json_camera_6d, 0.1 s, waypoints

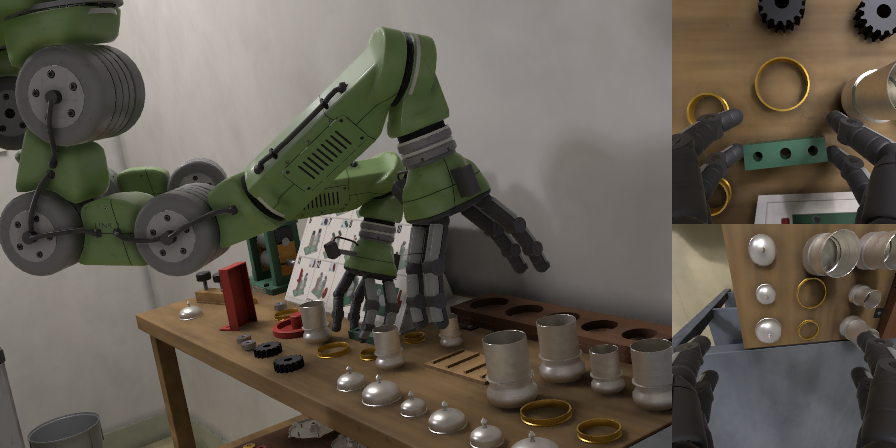R 157 69 934, 37 92 10, 81 -37 46, 126, tips 18 -74 147, 18 74 147, -18 74 147, -18 -74 147. L 39 175 1421, -18 98 -2, -45 -7 89, 74, tips 18 45 147, 18 -45 146, -18 -46 146, -18 49 147. Base. Camera 430, -17 -97 -16
{"right": {"position": [0.157, 0.069, 0.934], "rotation": [-0.464, 0.088, 0.881, 0.806, -0.370, 0.462], "gripper": 0.126, "thumb": [0.018, -0.074, 0.147], "index": [0.018, 0.074, 0.147], "middle": [-0.018, 0.074, 0.147], "ring": [-0.018, -0.074, 0.147]}, "left": {"position": [0.039, 0.175, 1.421], "rotation": [-0.872, -0.168, -0.459, -0.454, -0.068, 0.888], "gripper": 0.074, "thumb": [0.018, 0.045, 0.147], "index": [0.018, -0.045, 0.146], "middle": [-0.018, -0.046, 0.146], "ring": [-0.018, 0.049, 0.147]}, "base": [0.000, 0.000, 0.000]}

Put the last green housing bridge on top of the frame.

{"right": {"position": [0.157, 0.069, 0.934], "rotation": [-0.464, 0.092, 0.881, 0.806, -0.368, 0.463], "gripper": 0.126, "thumb": [0.018, -0.074, 0.147], "index": [0.018, 0.074, 0.147], "middle": [-0.018, 0.074, 0.147], "ring": [-0.018, -0.074, 0.147]}, "left": {"position": [0.038, 0.177, 1.419], "rotation": [-0.873, -0.167, -0.458, -0.453, -0.066, 0.889], "gripper": 0.074, "thumb": [0.018, 0.045, 0.147], "index": [0.018, -0.046, 0.147], "middle": [-0.018, -0.045, 0.147], "ring": [-0.018, 0.042, 0.147]}, "base": [0.000, 0.000, 0.000]}
